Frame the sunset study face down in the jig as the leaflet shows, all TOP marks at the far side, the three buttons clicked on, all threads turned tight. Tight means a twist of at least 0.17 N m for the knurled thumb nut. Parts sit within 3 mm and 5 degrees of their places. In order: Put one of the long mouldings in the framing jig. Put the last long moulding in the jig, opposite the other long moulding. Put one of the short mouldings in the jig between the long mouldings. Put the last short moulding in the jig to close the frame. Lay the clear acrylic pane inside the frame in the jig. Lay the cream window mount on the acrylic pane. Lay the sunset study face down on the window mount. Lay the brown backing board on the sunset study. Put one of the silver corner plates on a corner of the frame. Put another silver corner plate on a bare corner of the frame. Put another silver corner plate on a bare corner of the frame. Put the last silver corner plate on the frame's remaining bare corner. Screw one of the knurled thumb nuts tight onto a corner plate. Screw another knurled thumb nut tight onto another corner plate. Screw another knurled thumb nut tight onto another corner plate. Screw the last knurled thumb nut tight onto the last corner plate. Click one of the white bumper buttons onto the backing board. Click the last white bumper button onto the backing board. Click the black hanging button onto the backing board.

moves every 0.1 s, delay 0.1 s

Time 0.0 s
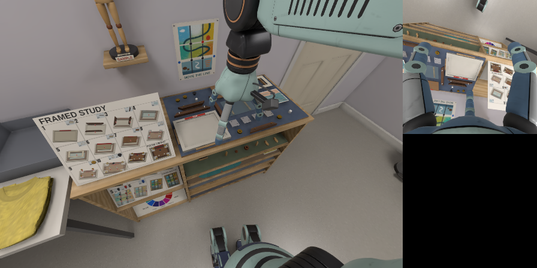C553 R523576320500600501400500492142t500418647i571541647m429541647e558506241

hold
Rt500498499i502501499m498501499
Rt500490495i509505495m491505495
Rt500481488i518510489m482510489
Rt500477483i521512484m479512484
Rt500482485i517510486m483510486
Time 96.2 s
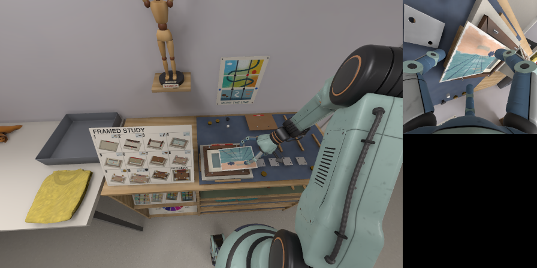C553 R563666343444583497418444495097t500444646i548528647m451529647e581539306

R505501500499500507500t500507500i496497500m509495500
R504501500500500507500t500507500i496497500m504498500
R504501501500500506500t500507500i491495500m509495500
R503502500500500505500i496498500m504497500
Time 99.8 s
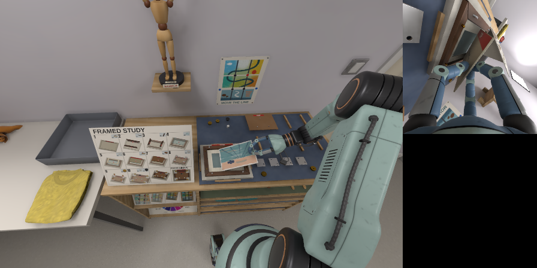C553 R564657343413550495450413497000t500490647i506504646m494504647e594551310

R489483499500500496500
R488482499500500496500
R490479499500500495500
R494477500498502494500
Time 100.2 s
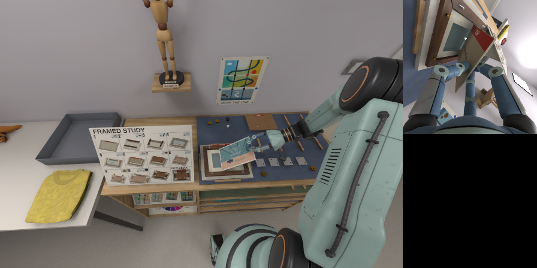C553 R559649343416555494445416496000t500490646i506504646m495504647e587542306

R497473500492506493500
R498471501486510492500
R498471502482515492500
R498473502479518492500
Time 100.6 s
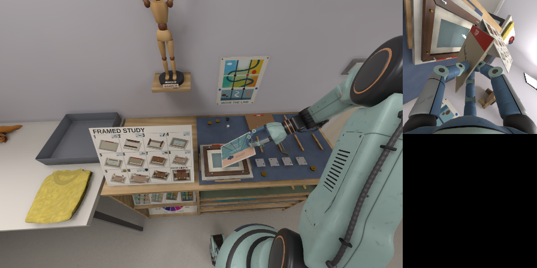C553 R557637343424564495436425515000t500490646i506505646m495504647e579528296

R499481502477520494500
R499488503476522495500
R499493503473526495500
R499496503470530495500
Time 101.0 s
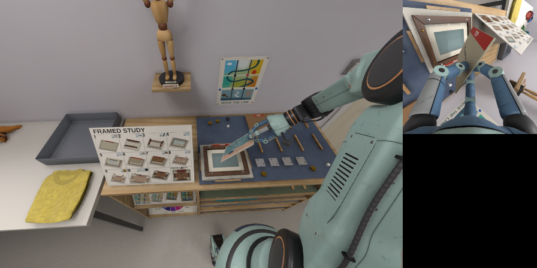C553 R557629344429570495441444559000t500490646i506505646m495504647e575523291

R499498502467533496500
R500498501466535496500
R500499501466536496500
R499501500466536497500
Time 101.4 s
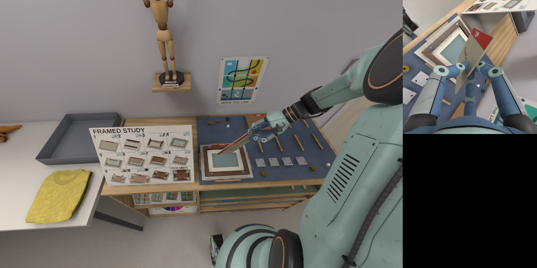C553 R557628345432573495474482595000t500490646i506505646m495504647e574522290

R499502499468535498500
R499503499469533499500
R498506499468533502500
R497511498468533504500
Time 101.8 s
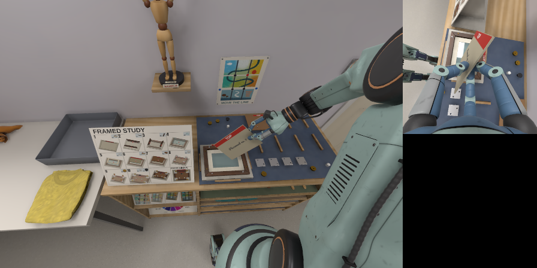C553 R556629345432573495531535588000t500490646i506505646m495504647e574523291

R496514497467531506500
R495515497468528508500
R495516497471524509500
R495516497475520509500
